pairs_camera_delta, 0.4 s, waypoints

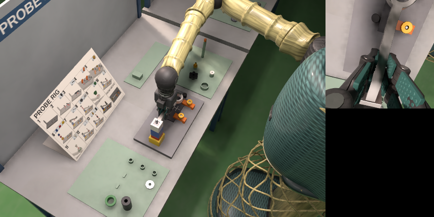R 11 16 1355, -1 57 82, 87 41 -26, 16. Base. Camera 1281, 1 -56 -83

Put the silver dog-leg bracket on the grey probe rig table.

position x=+0 y=+1 z=+0 rotation rx=+0.0 ry=-0.1 rz=+0.0 grip=+13 | base forward=+0 left=+0 turn_left=+0.0
